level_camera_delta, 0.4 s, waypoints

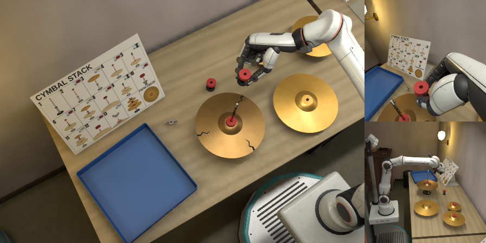R 199 1026 540, -39 79 -47, -77 0 64, 3, tips 22 48 177, 23 81 179, 9 64 89, -14 61 80, -31 60 72. Camera 1335, 0 94 35, 100 0 0

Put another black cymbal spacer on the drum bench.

R510641562500490500497t501512497i502486495m500500500r500500500l501500500
